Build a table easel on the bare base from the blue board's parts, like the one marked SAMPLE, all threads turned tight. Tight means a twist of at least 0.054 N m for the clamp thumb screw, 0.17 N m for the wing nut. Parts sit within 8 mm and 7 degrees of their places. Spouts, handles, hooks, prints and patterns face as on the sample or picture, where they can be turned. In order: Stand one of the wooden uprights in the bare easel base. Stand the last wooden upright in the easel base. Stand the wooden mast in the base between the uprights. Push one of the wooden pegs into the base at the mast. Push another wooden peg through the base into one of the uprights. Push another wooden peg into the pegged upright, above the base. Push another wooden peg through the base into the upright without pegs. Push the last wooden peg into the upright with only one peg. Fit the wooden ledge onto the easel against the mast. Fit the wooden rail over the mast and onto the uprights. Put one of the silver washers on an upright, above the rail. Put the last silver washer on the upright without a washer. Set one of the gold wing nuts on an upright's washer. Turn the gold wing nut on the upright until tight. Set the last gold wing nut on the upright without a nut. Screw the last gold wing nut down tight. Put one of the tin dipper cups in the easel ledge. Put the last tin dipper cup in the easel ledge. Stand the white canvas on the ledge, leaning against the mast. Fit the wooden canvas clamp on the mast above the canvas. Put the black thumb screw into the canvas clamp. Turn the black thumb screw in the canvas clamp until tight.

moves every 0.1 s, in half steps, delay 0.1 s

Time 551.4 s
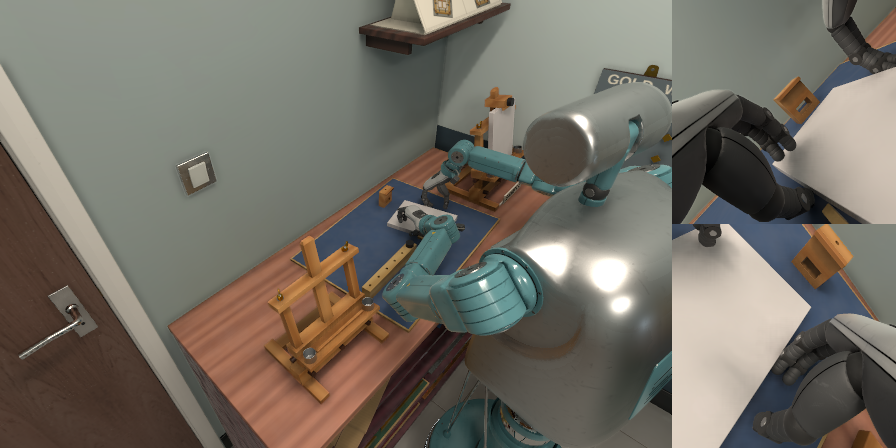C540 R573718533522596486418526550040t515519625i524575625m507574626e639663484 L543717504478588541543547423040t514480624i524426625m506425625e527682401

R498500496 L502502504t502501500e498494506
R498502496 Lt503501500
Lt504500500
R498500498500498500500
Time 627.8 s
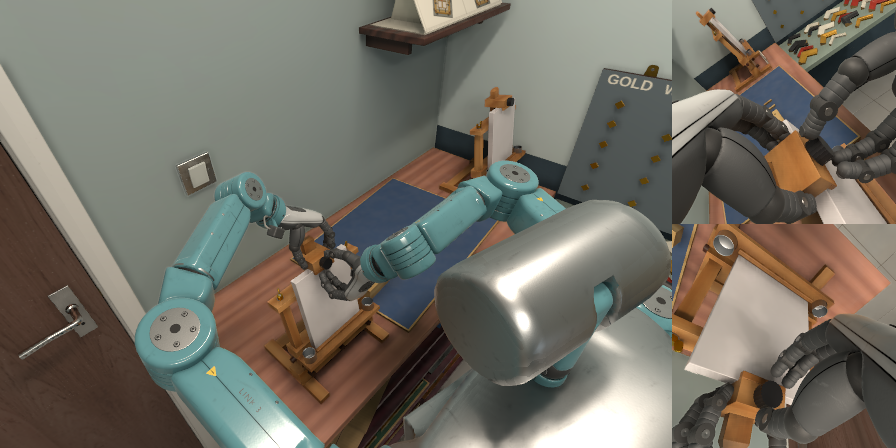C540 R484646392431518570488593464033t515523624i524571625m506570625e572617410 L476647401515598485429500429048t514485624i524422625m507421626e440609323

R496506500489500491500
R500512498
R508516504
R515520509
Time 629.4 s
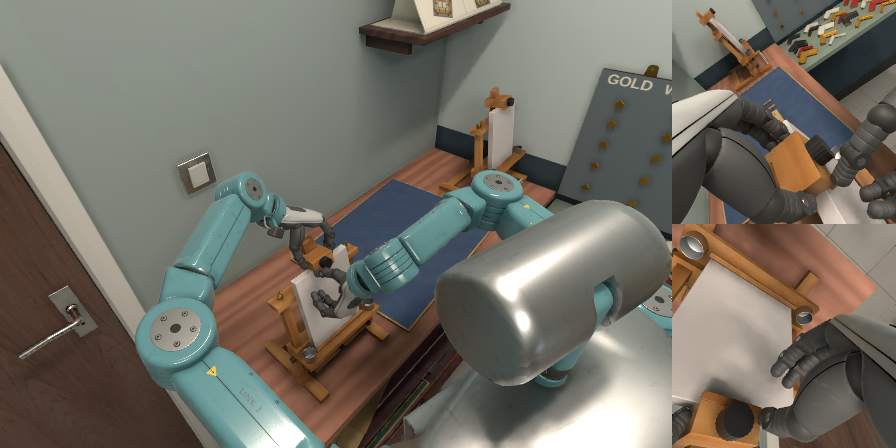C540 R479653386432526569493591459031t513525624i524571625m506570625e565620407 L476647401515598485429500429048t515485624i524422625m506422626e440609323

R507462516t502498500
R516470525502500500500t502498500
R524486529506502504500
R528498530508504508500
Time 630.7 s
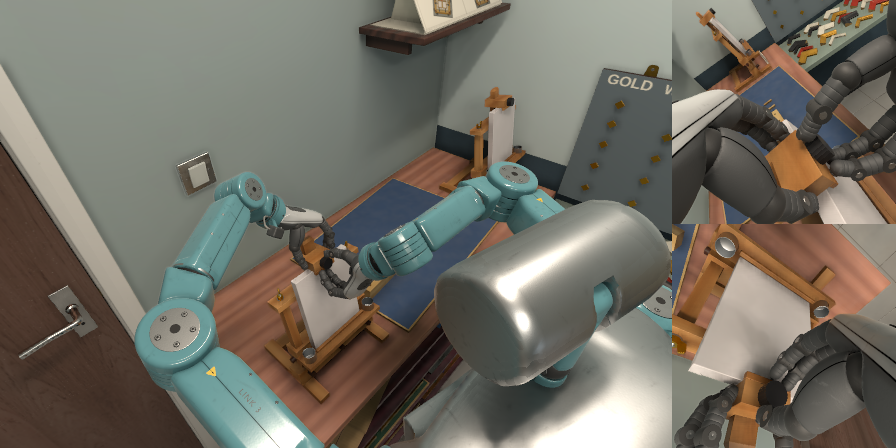C540 R484646394431519570489592463026t515526624i524568625m506566625e572617410 L476647401515598485429500429048t516485624i524422625m506422626e440609323

R502500500500496502500t500504500i500496500m500495500 Lt502465490
R500500500t500499500i500496500m500495500
Ri500496500m500500499
Ri500495500
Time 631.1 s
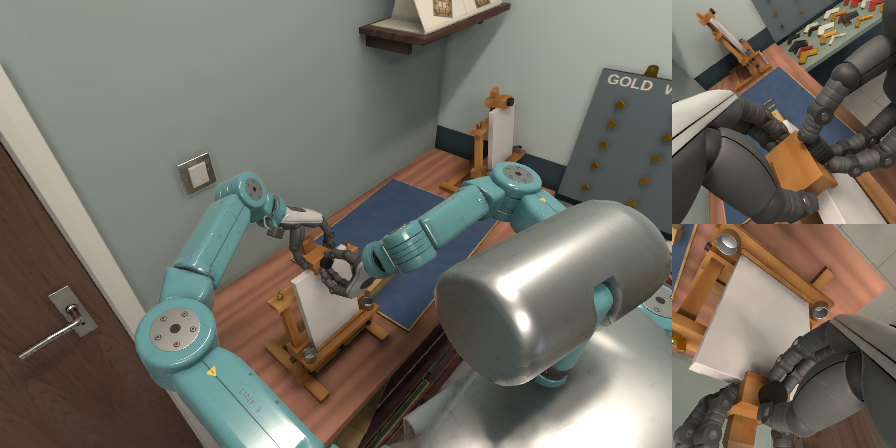C540 R484646394429518568489592463020t515528625i524564625m506562626e574618411 L476647401515598485429500429048t516485624i524422625m506422626e440609323

Ri500495500
R500500500498502502500t500508498i500498499m500495499
R500500500481504517500t501513497i499497498m500493498
R500500500464508534500t501511498i499498499m500494499e541540518
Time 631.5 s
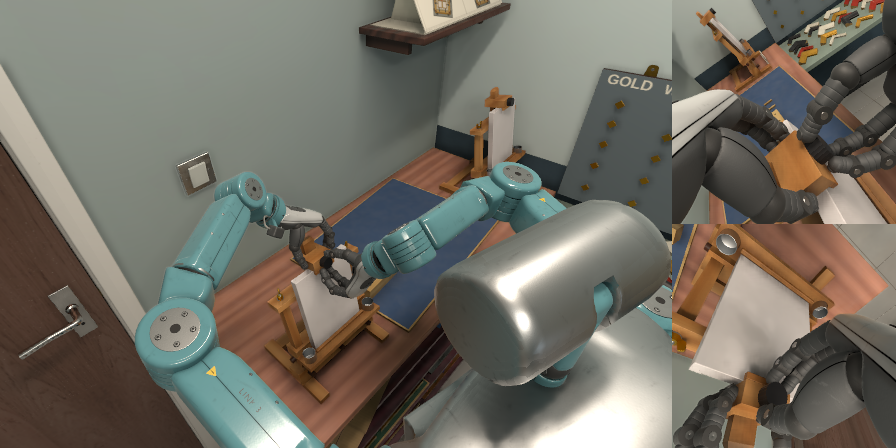C540 R484646394429519568488592463020t515527625i524561626m506562625e574618411 L476647401515598485429500429048t516485624i524422625m506422626e440609323

R502500502456512543500t501511497i499496498
R502500500454512543500t501512497i499495499m500493498
R500500500454512543500t501514496i499493498m500492497
R500500500458510539500t501515496m500491496
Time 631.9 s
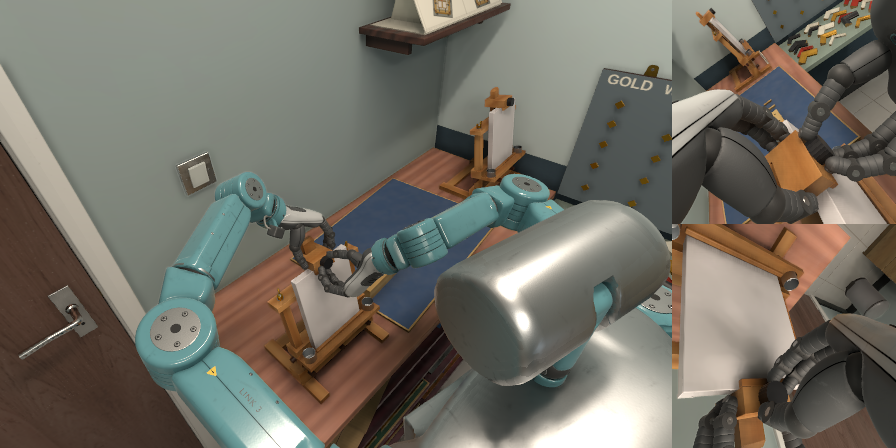C540 R484646394429519568462570440018t515529624i524562625m506562626e583629414 L477647401515598485429500429048t516485624i524422625m506422626e440609323

R500500500473506526500t502517495i499492497m499490496
Rt502518495
R500500500
hold
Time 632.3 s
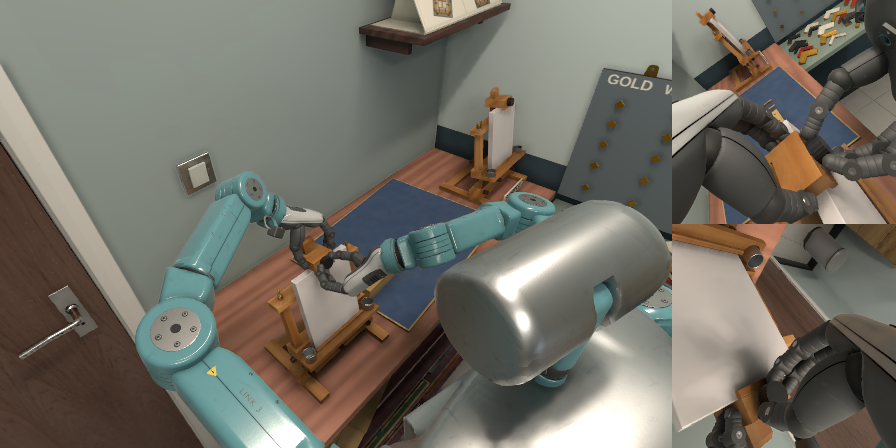C540 R484646394429519568447548430017t515529624i524561625m506561625e588638414 L477647401515598485429500429048t516485624i524422625m506422626e440609323

R502500500498500502500
R502500500483504517500
R500500500464510532500
R500500500456512541500 Lt501465490
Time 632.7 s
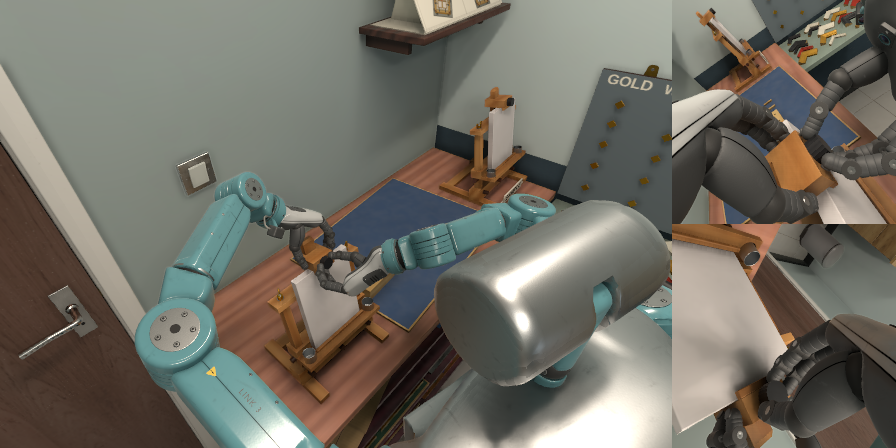C540 R484646394428518567444542429017t515530624i524561625m506561625e589641414 L476647401515598485429500429048t516485624i524422625m506422626e440609323

R500500500454512543500
R502500500454512543500
R502500500458510541500
R502500500474506528500
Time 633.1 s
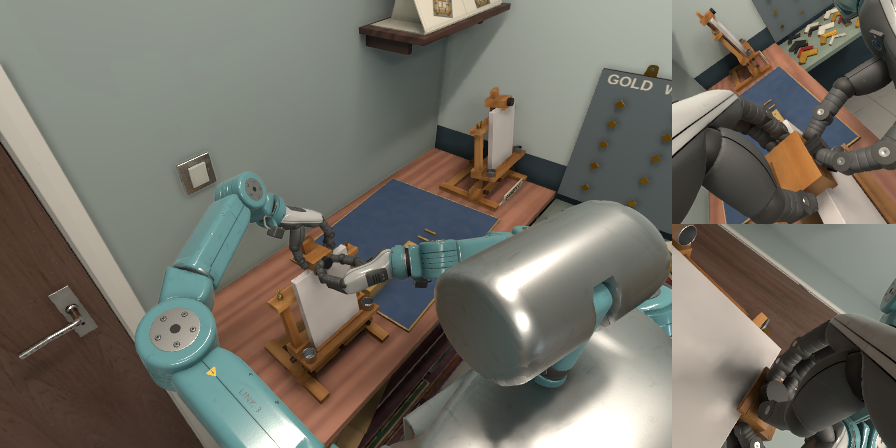C540 R484646394429519568431499428017t515530624i524562625m506561626e594660408 L477647401515598485429500429048t516485624i524422625m506422626e440609323

R500500500
Rt501517495i498491497m500489495
hold
R500500500498502502500
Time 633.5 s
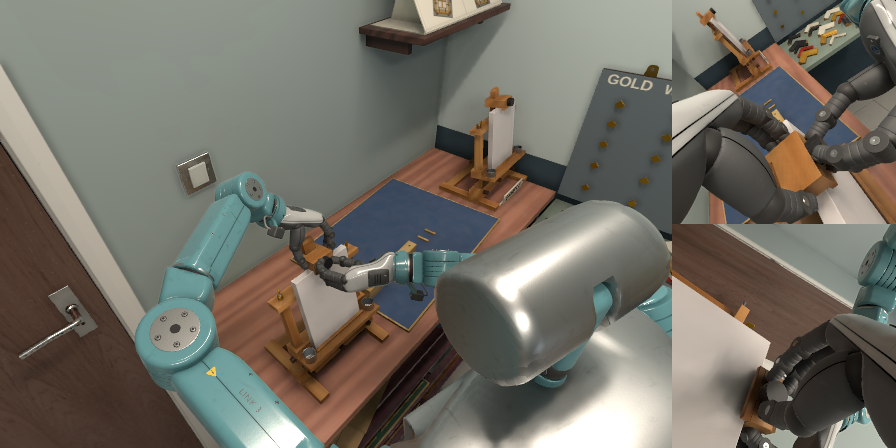C540 R484646394428519567430482431017t516530624i524562625m506561626e596668404 L476647401515598485429500429048t516485624i524422625m506422626e440609323

R500500500481506517500
R500500500464508532500
R502500500456510541500
R502500500456512543500
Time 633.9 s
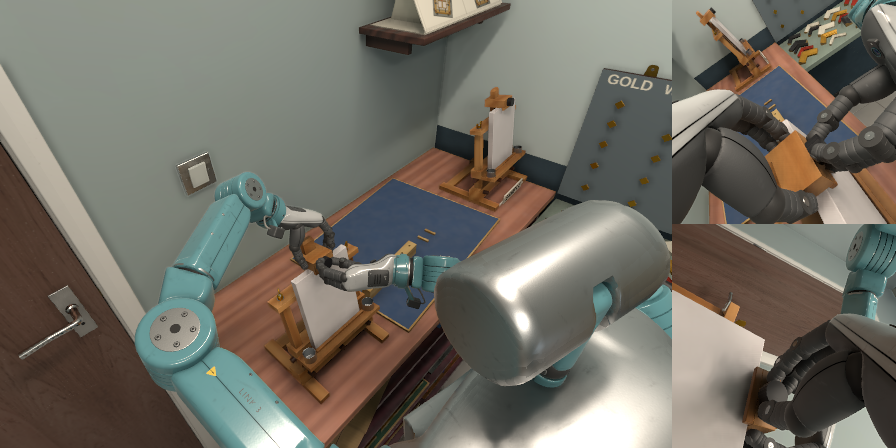C540 R484646394428519567431465436017t516530624i524562625m506561625e595676398 L476647401515598485429500429048t516485624i524422625m506422626e440609323

R500500500454514543500
R500500500458512541500
R502500500473508526500
R502500500491504511500
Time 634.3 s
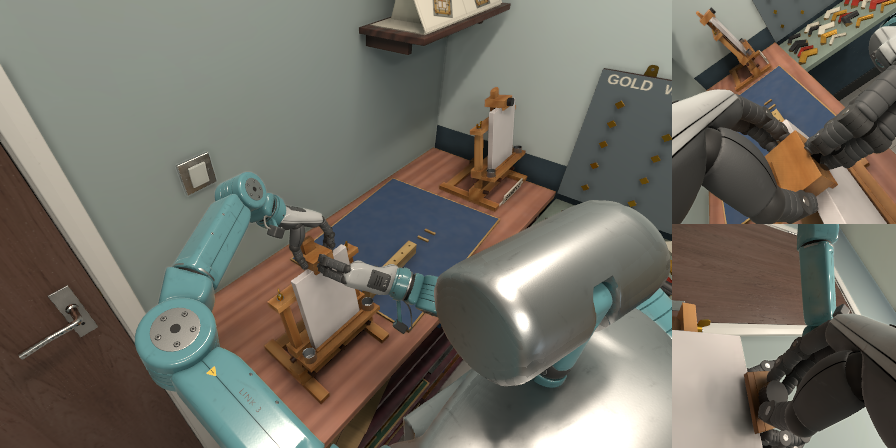C540 R484646394428519567443429459017t515530624i524561625m506561625e592694374 L476647401515598485429500429048t516485624i524422625m506422626e440609323

hold
hold
Rt502513496i499494498m499491496
Rt501504499i500498500m500497499
Rt500499500i500501500m500501500
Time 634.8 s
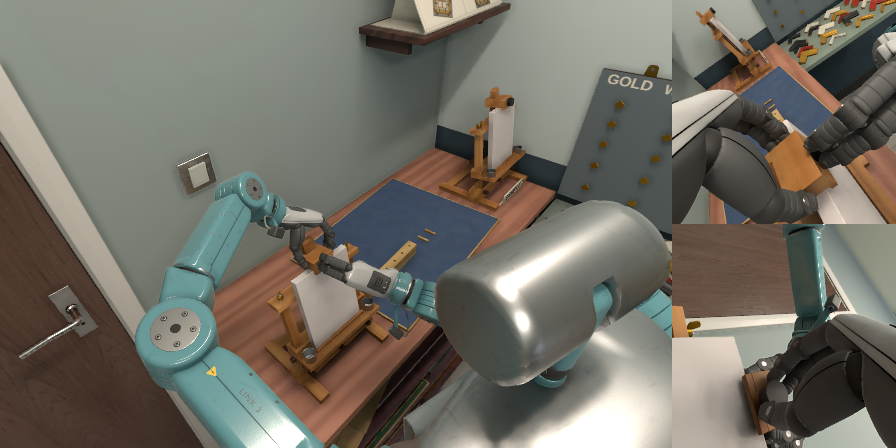C540 R484646394429519568446424464018t515529624i524562625m506562626e590696369 L477647401515598485429500429048t516485624i524422625m506422626e440609323

Rt500499500i500501500
Rt500498500i500502500m500501500
Rt500498500i500502500m500502500
Rt500494500i499506500m500507500
Ri499508499m500508499
Rt501496500i499506500m500505500
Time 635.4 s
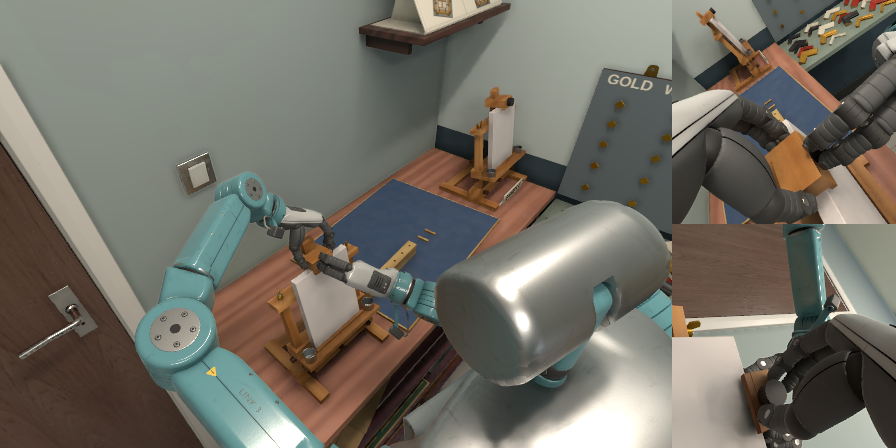C540 R484646394429519568446424464025t514526624i524566626m506566626e591696369 L476647401515598485429500429048t515485624i524422625m506422626e440609323

R500500500i500502500m500502500
hold
hold
R500500500504498496500
R500500500521494481500
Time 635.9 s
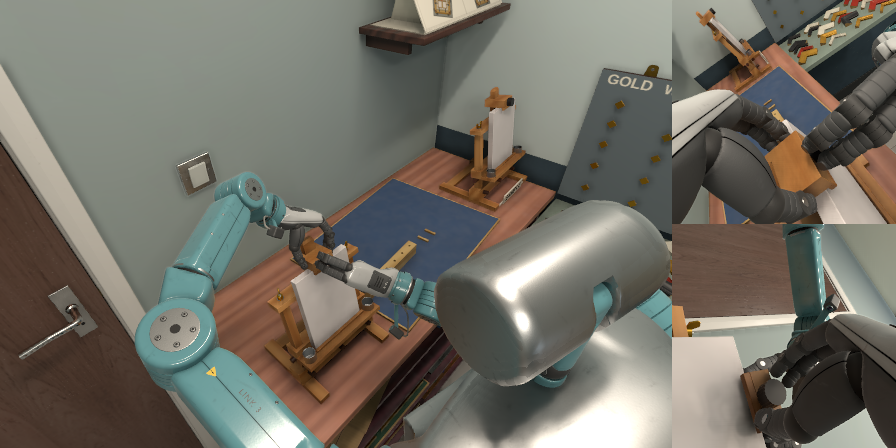C540 R484646394429519568446424463034t515522624i524571625m506571626e591696369 L476647401515598485429500429048t515485624i524422625m506422626e440609323

R498500498540490464500
R500500500549488453500
R500500500551486451500
R500500500549486451500
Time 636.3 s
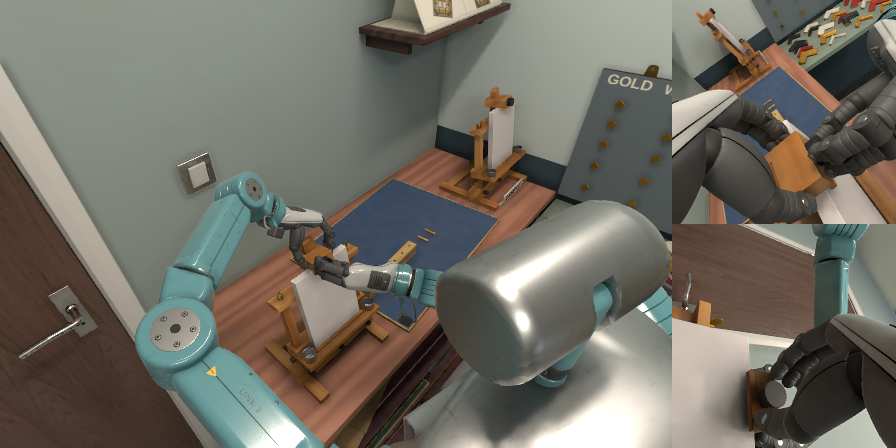C540 R484646394429518568434449444034t515522624i524571625m506571626e594684389 L476647401515598485429500429048t515485624i524422625m506422626e440609323

R500502502549486451500
R500500502549486451500
R500500502551486453500
R500500500551488453500
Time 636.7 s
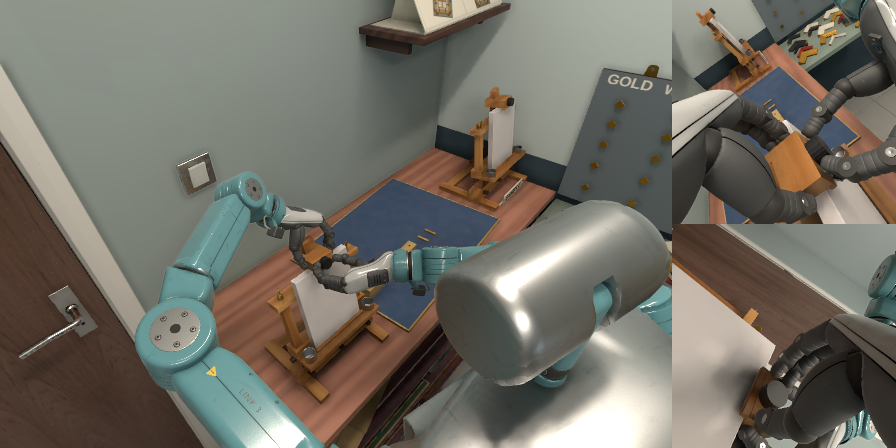C540 R484646394429518568431498428034t515522624i524571625m506571626e595659409 L476647401515598485429500429048t515485624i524422625m506422626e440609323

R500500500549488451500
R500498498549486451500
R500498498549486451500
R498498498549486453500
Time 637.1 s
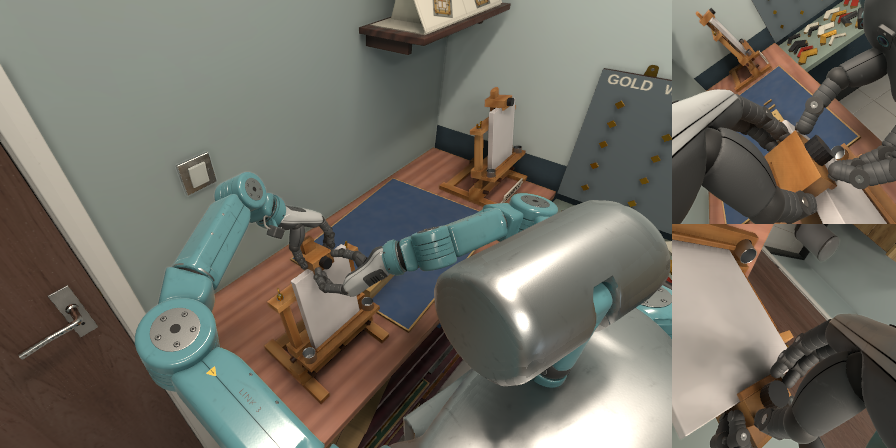C540 R484646394429518568446548431034t515522624i524571625m506571626e589637415 L476647401515598485429500429048t515485624i524422625m506422626e440609323

R498500500549488453500
R500500500551488451500
R500500498547488455500
R500500498528492472500
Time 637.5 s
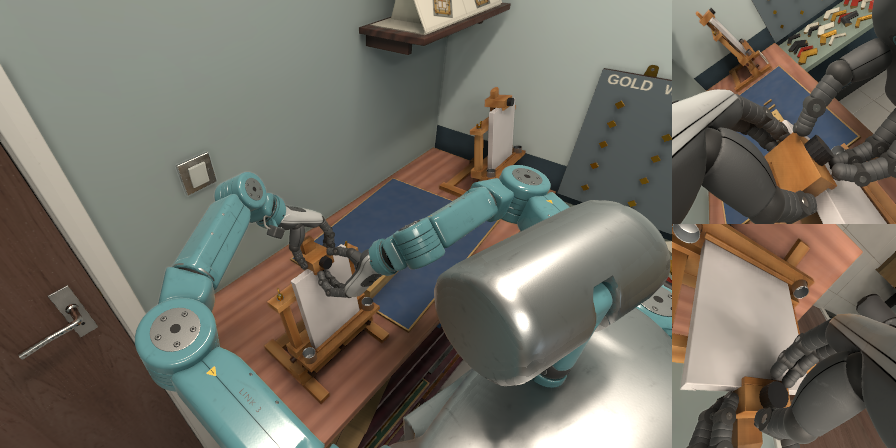C540 R484646394429518568476585452034t515522624i524571625m506571626e579619413 L476647401515598485429500429048t515485624i524422625m506422626e440609323

R500500500509498489500
hold
hold
Rt500503500i500498500m500496499
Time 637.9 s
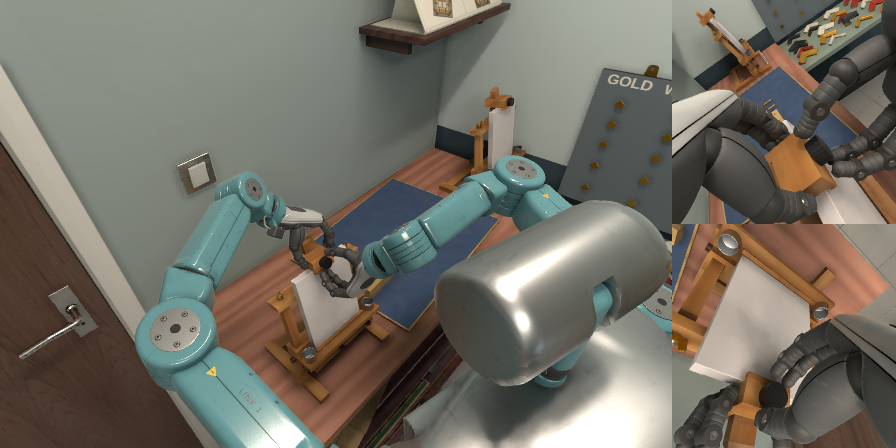C540 R484646394429518568489592463034t515522624i524571625m506571626e575614410 L476647401515598485429500429048t515485624i524422625m506422626e440609323

R498500500500502500500t500506500i500495500m500494499
R498500500500504500500m500494500
R498500498t500505500i500495500m500495500
R498498498500502500500t500504500i500495500m500495500
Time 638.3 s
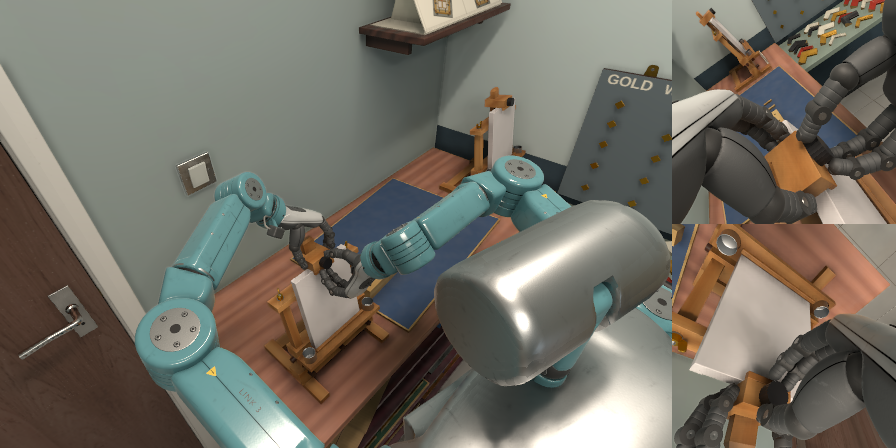C540 R484646394430519569488592463024t515527624i524566625m506566625e574614410 L476647401515598485429500429048t515485624i524422625m506422626e440609323

R500498498500502500500t500499500i500495500m500495500 Lt504466491i498519496
R500500500i500495500m500499500
Rt500505499i500499500m500498499
Rt501514497i499497499m500496498
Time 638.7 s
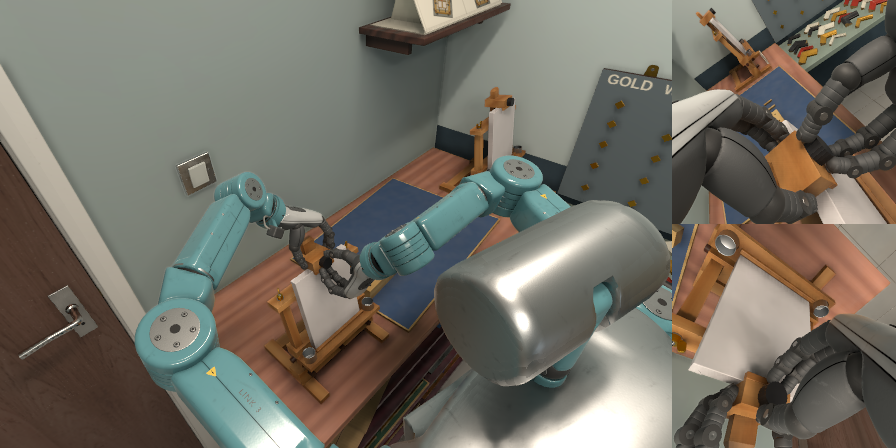C540 R484646394431519569488592463021t515526625i524562626m506562626e573614410 L476647401515598485429500429048t515485624i524422625m506422626e440609323

Rt501519495i499495498m500494497
R500500500498502502500t501514496i499495498
R500500498483506517500i499493498m499493498
R500500498466508534500
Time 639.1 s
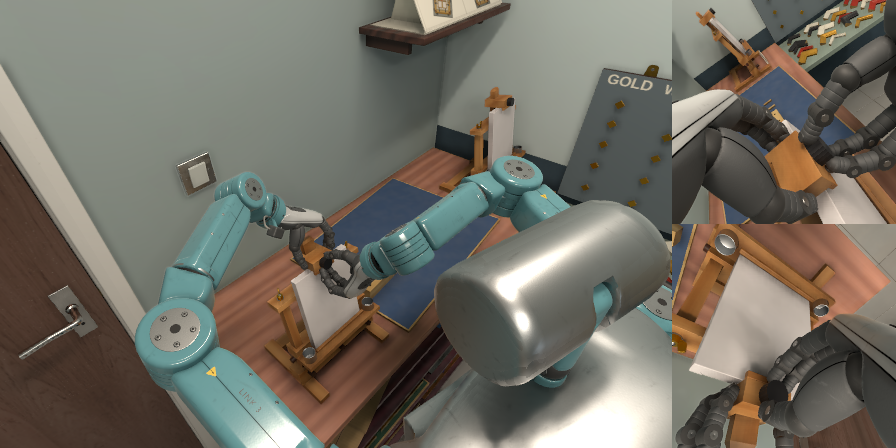C540 R484646394431518570486591462018t515530624i524562625m507563625e573614410 L476647401515598485429500429048t515485624i524422625m506422626e440609323

R500500500456510543500t502514496m499492497
R500500500455512545500t503516495m500491496
R500500500457512545500t505519495i498492498m500490496
R500500500460510542500t506519494i498492497
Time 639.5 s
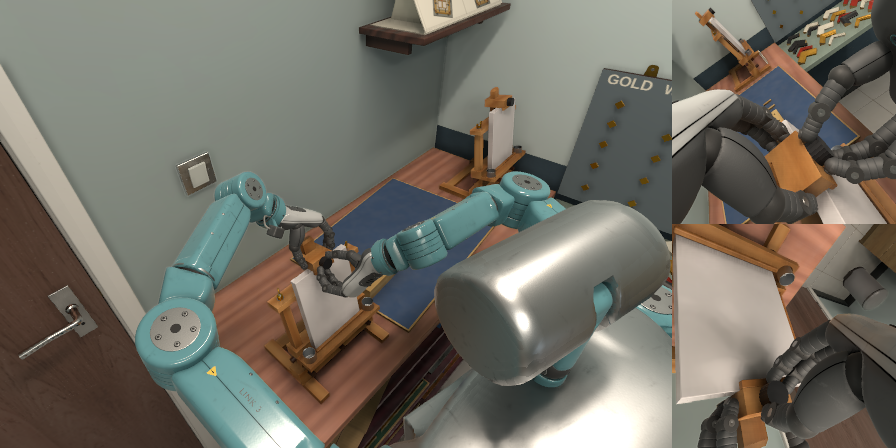C540 R484646394431519570457567439017t512530624i524562625m506562625e581626414 L476647401515598485429500429048t515485624i524422625m506422626e440609323

R500500500474506528500t507519494i498491497
hold
hold
Rt511519494
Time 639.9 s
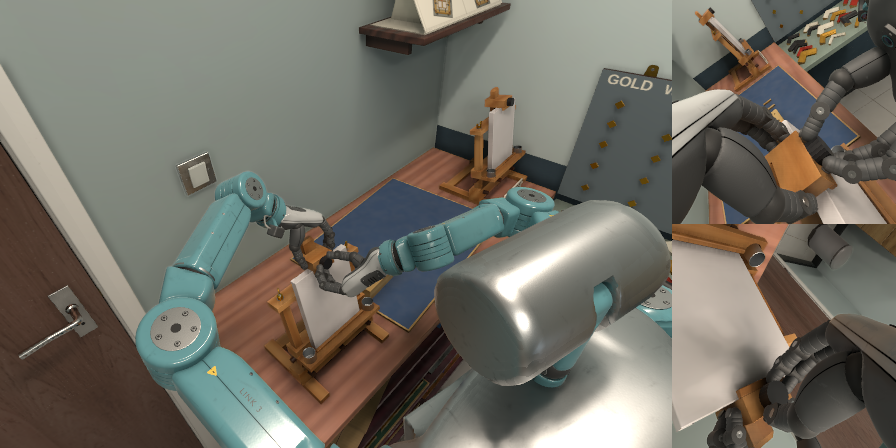C540 R484646394431519570445549432016t510530624i524561625m507562625e587635414 L476647401514598485429500429048t515485624i524422625m506422626e441609323

hold
R500500500489504513500
R500500500468510534500
R502500500464510536500t512519494m499490496
R502500500479504521500
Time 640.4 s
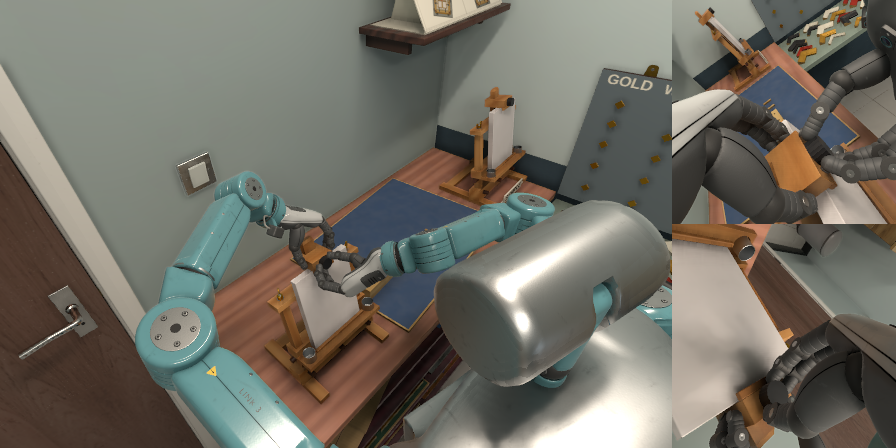C540 R483646394431518570439536430016t511530624i524561625m507562625e589641414 L476647401514598485429500429048t515485624i524422625m506422626e441609323

hold
R500502500t512518494i497490496m499493497
hold
R500502500488504509500
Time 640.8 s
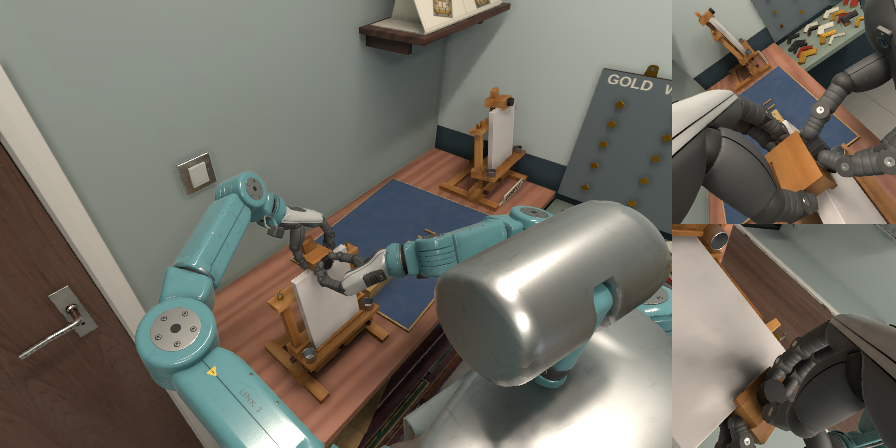C540 R484646394430518570435524428015t512531624i524562625m506560625e591646413 L477647401514598485429500429048t516485624i524422625m506422626e441609323

R500502500471508526500
R500502500460510540500
R502504500455512545500t513518494i498488496m501496498
R500506500455512545500
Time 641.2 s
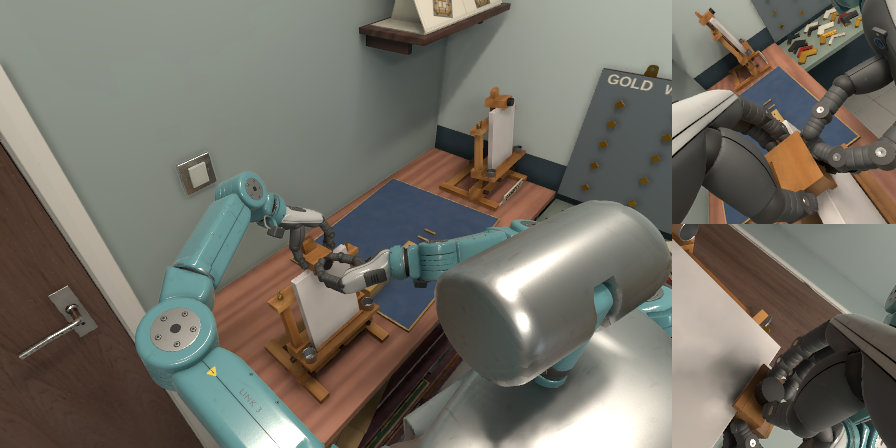C540 R483645394431518570429501429013t512532623i523563625m505556623e593656410 L477647401515598485429500429048t516485624i524422625m506422625e440609323

R500508498455512545500i498487496m501500500
R500510500464510534500
R498512498481506517500t513515495m500499499 Lt502465491i498518496m500516496
R498510498492502504500
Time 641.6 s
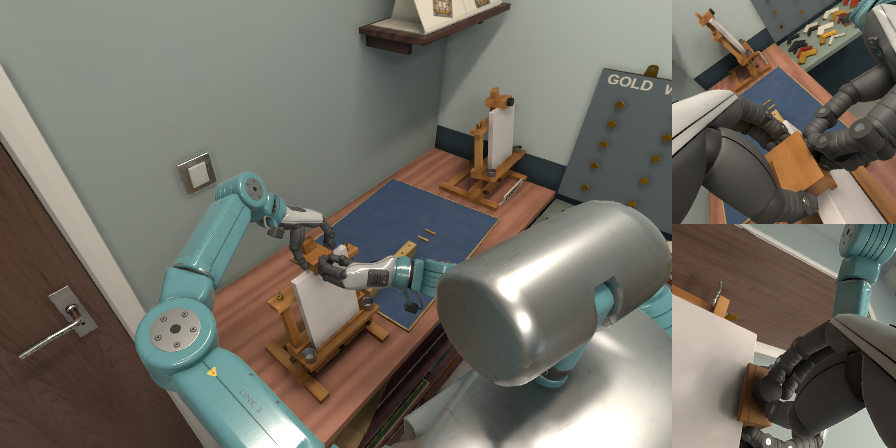C540 R484645394431518570430460440011t511534623i524563625m506555623e595676397 L477647400515598485429500429048t516485624i524422625m506422625e440609323

hold
hold
R498504498t507508498i499493498
R498500500t499500500i500499500
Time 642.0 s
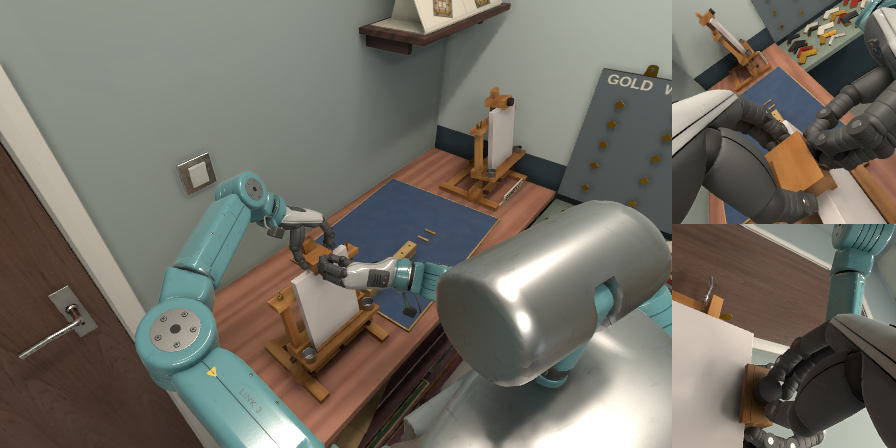C540 R484645394431518570431457442010t511534623i524563625m506555622e595678396 L477647401515598485429500429048t515485624i524422625m507422625e440609323

R498498500t500499500i500501500m500501500
R500500498t500498500i500502500m500502500
R500504498t502498500i500502500m500503501
R500506498t501497500i500503500m500504501
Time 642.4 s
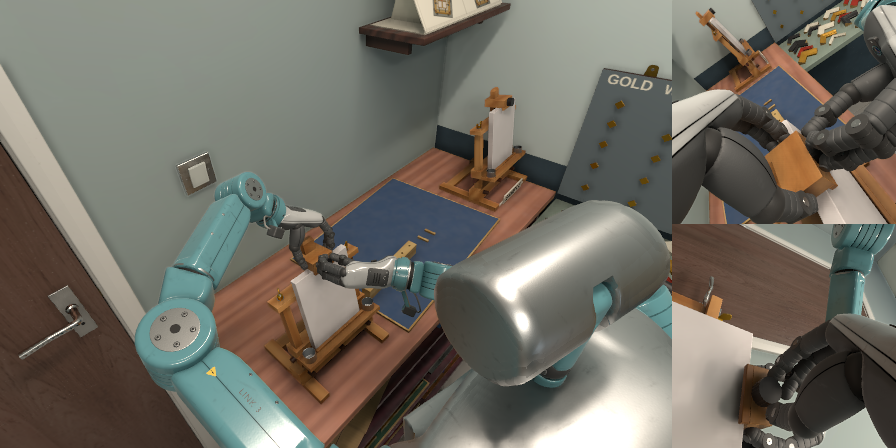C540 R484645394431519570430457442013t509532623i524564626m506555622e594678396 L476647401515598485429500429048t515485624i524422625m507422625e440609323

R498508498t503492501i500507500m500513502
R498508498504500496500t505491501i500505500m500516502
R498504498523494479500t505493501m500516502
R500500500544488457500t503497501m500506502
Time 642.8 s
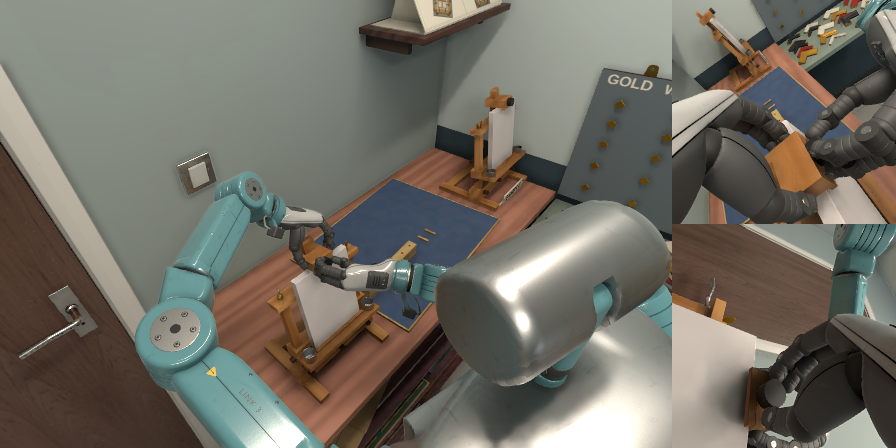C540 R483646394431519570430458442028t512525624i524570626m506567624e594678396 L476647401515598485429500429048t515485624i524422625m506422626e440609323

R500500502555486445500t501500500m500500501
R500502502557486443500m500497500
R500500502557484443500
R500500500551486447500
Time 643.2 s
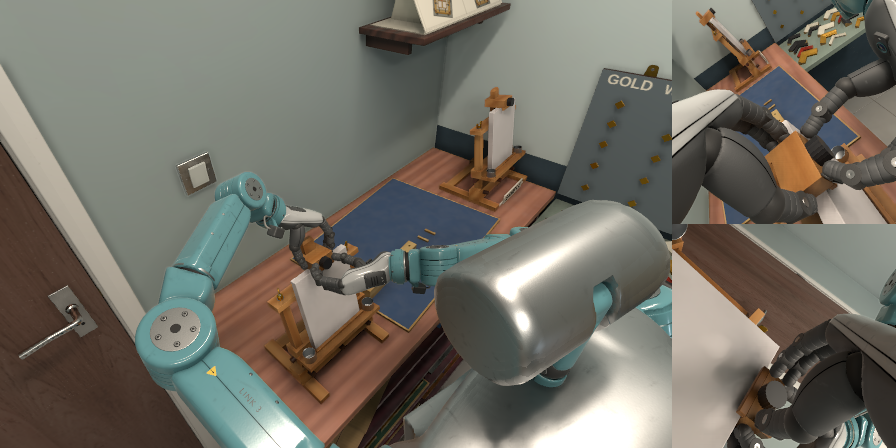C540 R483646394431518570430508429034t515523624i524571626m506572625e592654411 L476647401515598485429500429048t515485624i524422625m506422626e440609323

R500498500532492466500m500499500
hold
hold
hold
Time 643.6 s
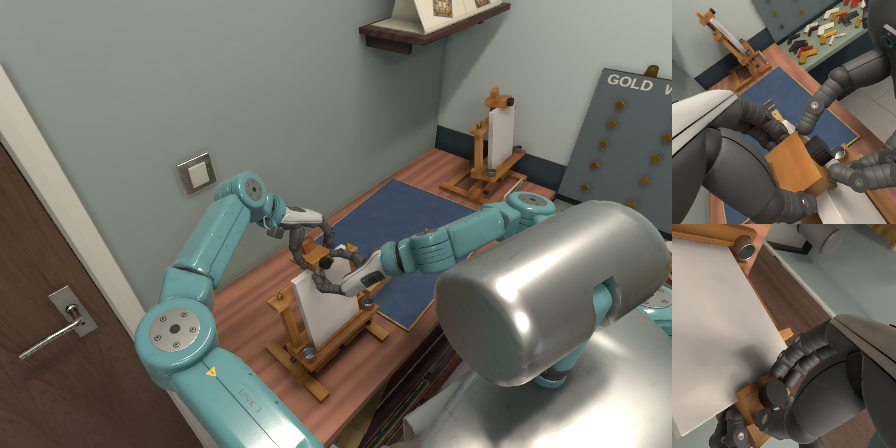C540 R483646394431518570441542431033t515523624i524571626m506571625e588638414 L476647401515598485429500429048t515485624i524422625m506422626e440609323

R500500498t500502500i500497500m500498500
Rt500504500i500494500m500496500
Rm500496500
Rt500504500i500494500m500496500
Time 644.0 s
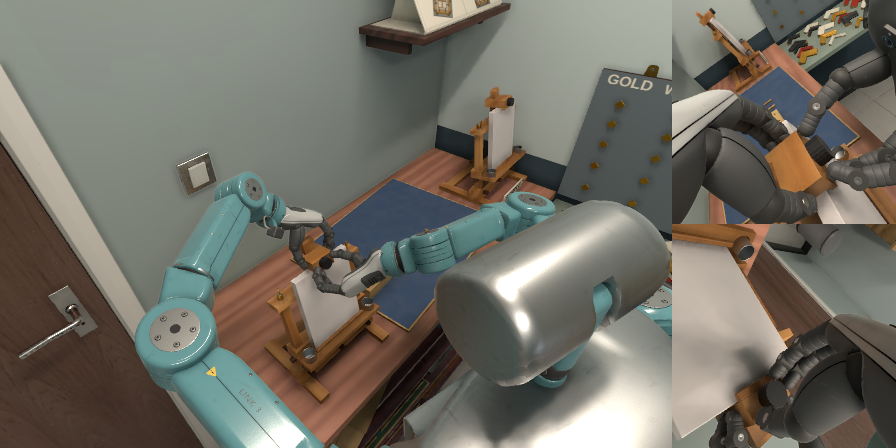C540 R483646394431518570441542431028t515525624i524567626m506568625e588638414 L476647401515598485429500429048t515485624i524422625m506422626e440609323

R500502498500500498500t500504500i500494500m500496500
Ri500494500m500496500
Rt500499500i500499499m500496500
Ri499500499m500495500
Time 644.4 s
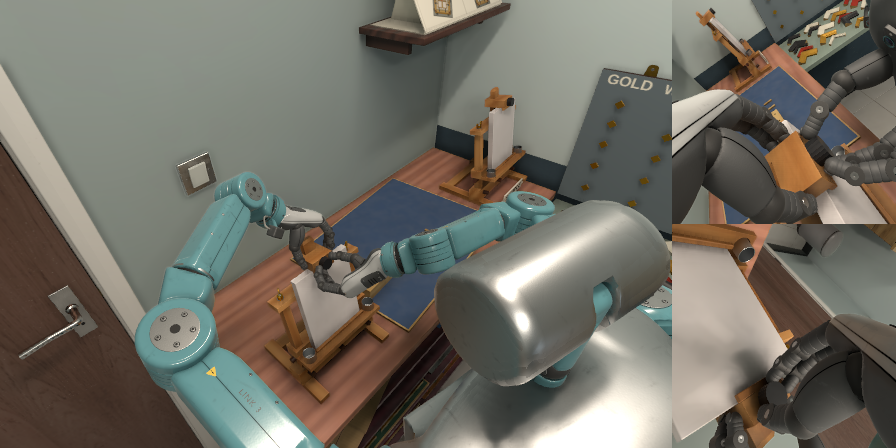C540 R484647393431519570441542431021t515527625i525562626m506564625e588638414 L476647401515598485429500429048t515485624i524422625m506422626e440609323

Rt501501500i499498499m500501500
Rt501509498i499494499m500499499
R500500500496500502500t501513497i499493499m500497498
R500500500485504515500t501510498i499494499m500497499
R500500500477506523500t501511497i499494498m500496498
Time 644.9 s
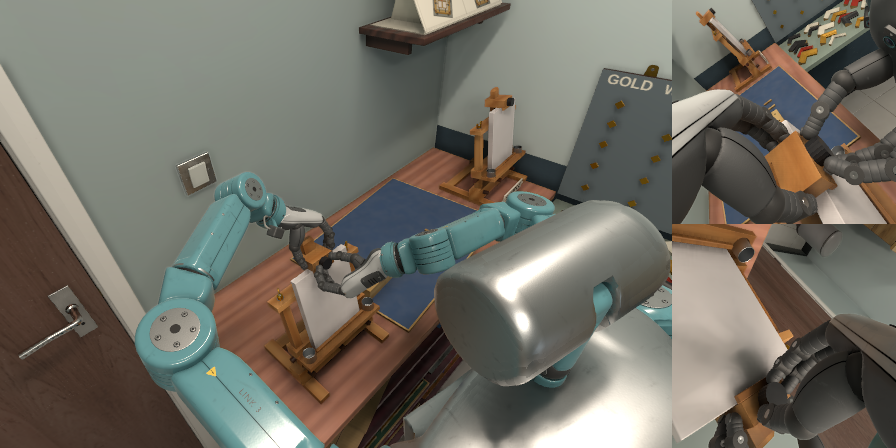C540 R483647393431519570441541431019t515528624i524561626m506563625e588638414 L476647401515598485429500429048t515485624i523422625m506422626e440609323

R502500500483504519500t502512497i499493498m500495498
R502498500492502508500t503513497
R500498500t504513497
Rt504515496i498492497m499493497
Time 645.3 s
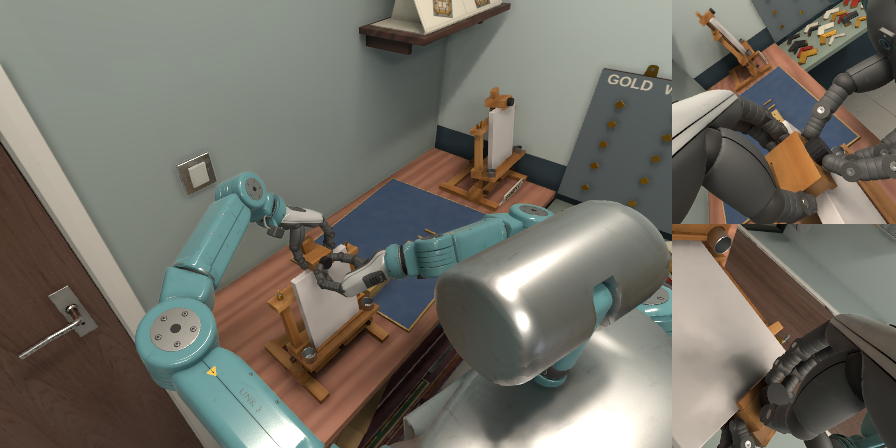C540 R484647393431519570435525429018t513528624i524560625m507563625e591645413 L477647401515598485429500429048t515485624i524422625m506422626e440609323

R500500500498500502500t505517495i498491497m499492497
R500500500485504517500t505518495i498490497
R500500500472508530500
R502500500477506523500
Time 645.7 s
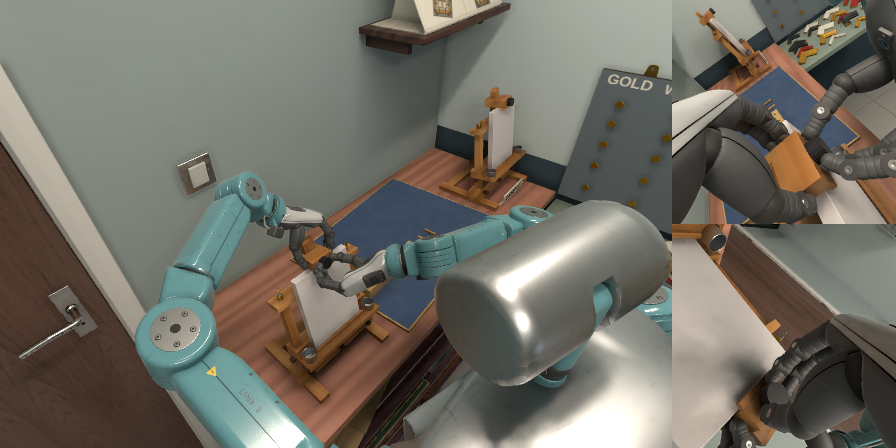C540 R483646393431519570433519428017t513529624i524560625m506562625e591648413 L476647401515598485429500429048t514485624i524422625m506422626e440609323

Lt504465490
hold
Rt508517495
R500500500502500498500t507513497i498493498m500494498 Lt503473494i499514498m499513497
